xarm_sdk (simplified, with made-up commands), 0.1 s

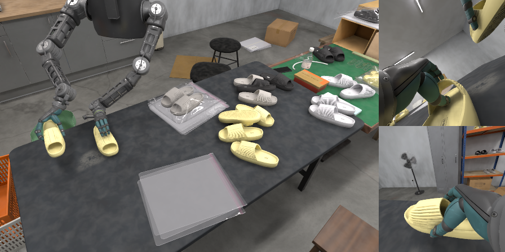R 780 -123 204, 59 30 -75, 56 -82 11, 71, tips 15 -1 125, 21 85 126, 4 85 126, -12 85 122. L 648 56 103, 69 46 -56, -47 -31 -83, 48, tips 15 -15 124, 21 -79 125, 4 -78 125, -12 -78 122. Base. Camera 1540 620 1053, -73 -9 -68, -13 99 1
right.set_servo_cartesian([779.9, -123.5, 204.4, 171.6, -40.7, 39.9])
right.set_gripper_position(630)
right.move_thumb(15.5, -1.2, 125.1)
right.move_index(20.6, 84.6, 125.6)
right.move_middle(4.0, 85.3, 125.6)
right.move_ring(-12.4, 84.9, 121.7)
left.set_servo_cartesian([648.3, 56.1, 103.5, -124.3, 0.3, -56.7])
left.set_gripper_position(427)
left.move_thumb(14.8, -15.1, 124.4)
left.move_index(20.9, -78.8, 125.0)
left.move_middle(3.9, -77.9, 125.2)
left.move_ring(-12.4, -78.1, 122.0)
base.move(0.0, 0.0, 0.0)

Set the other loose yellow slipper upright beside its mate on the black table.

right.set_servo_cartesian([780.0, -123.6, 204.7, 171.6, -40.7, 39.9])
right.set_gripper_position(501)
right.move_thumb(15.9, 10.1, 126.1)
right.move_index(20.6, 76.7, 125.3)
right.move_middle(4.1, 83.4, 125.4)
right.move_ring(-12.4, 84.3, 121.6)
left.set_servo_cartesian([648.3, 56.1, 106.5, -124.2, 0.4, -56.9])
left.set_gripper_position(428)
left.move_thumb(14.8, -15.3, 124.4)
left.move_index(20.8, -78.6, 125.0)
left.move_middle(3.8, -78.2, 125.3)
left.move_ring(-12.4, -79.0, 121.9)
base.move(0.0, 0.1, 0.0)
